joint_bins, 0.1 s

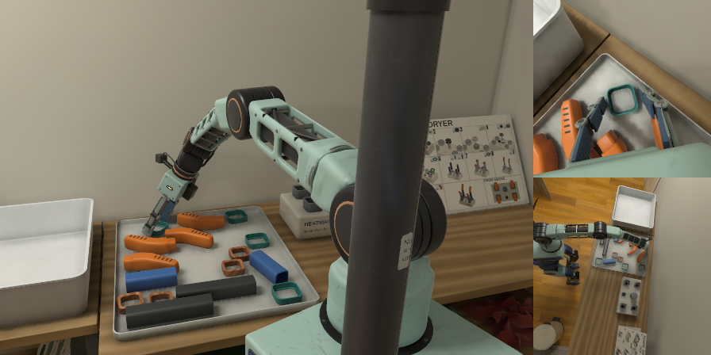R joints 6 74 -1 46 32 42 -64, 813 15 30, 39 31 -87, 61 -79 0, 72. Torso joints 418. Base. Camera -317 415 608, 77 -52 -35, -56 -83 1

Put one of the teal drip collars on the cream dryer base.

128 127 128 129 128 128 128 60 128 128 128 128
